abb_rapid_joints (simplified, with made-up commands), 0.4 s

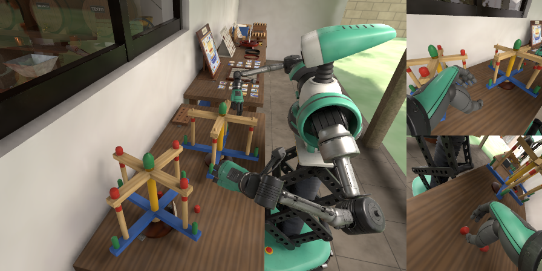R joints 66 85 -75 100 123 -77 -97, 369 -359 70, 0 0 -100, -21 98 0, 38, tips 15 20 125, 24 73 126, 6 73 125, -10 40 66, -22 39 60. L joints -26 51 61 110 118 -86 -11, 332 408 250, -1 -65 -76, -94 28 -22, 46, tips 15 -16 124, 21 -78 125, 4 -77 125, -13 -78 121, -28 -80 109. Torso joints 251. Base. Camera 317 978 774, 17 -81 -56, -98 -22 2
T_ROB_R: MoveAbsJ [66.5,85.4,-75.0,99.8,123.0,-76.9,-96.7], v10, fine, tool0;
T_ROB_R: g_MoveTo 38.4;
T_ROB_R: Set_thumb [14.9,20.1,124.5];
T_ROB_R: Set_index [23.6,73.5,125.7];
T_ROB_R: Set_middle [6.3,73.5,125.0];
T_ROB_R: Set_ring [-9.7,40.1,66.3];
T_ROB_R: Set_little [-21.6,39.3,59.8];
T_ROB_L: MoveAbsJ [-25.7,50.7,60.9,110.2,117.9,-86.2,-10.9], v10, fine, tool0;
T_ROB_L: g_MoveTo 46.2;
T_ROB_L: Set_thumb [14.7,-16.1,124.3];
T_ROB_L: Set_index [20.5,-77.5,125.5];
T_ROB_L: Set_middle [4.3,-77.1,124.9];
T_ROB_L: Set_ring [-12.9,-77.9,121.4];
T_ROB_L: Set_little [-27.8,-79.7,109.2];
Set_torso [251.1];
Set_base [0.0,0.0,0.0];

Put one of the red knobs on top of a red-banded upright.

T_ROB_R: MoveAbsJ [63.2,82.2,-76.5,96.0,121.9,-73.8,-100.2], v100, fine, tool0;
T_ROB_R: g_MoveTo 30.9;
T_ROB_R: Set_thumb [15.4,27.8,123.0];
T_ROB_R: Set_index [23.6,68.8,124.7];
T_ROB_R: Set_middle [6.3,70.8,124.5];
T_ROB_R: Set_ring [-9.7,40.1,64.9];
T_ROB_R: Set_little [-21.0,39.4,59.5];
T_ROB_L: g_MoveTo 46.0;
T_ROB_L: Set_thumb [14.8,-16.3,124.3];
T_ROB_L: Set_middle [4.3,-77.1,124.8];
T_ROB_L: Set_ring [-12.9,-77.7,121.4];
T_ROB_L: Set_little [-27.8,-79.9,109.1];
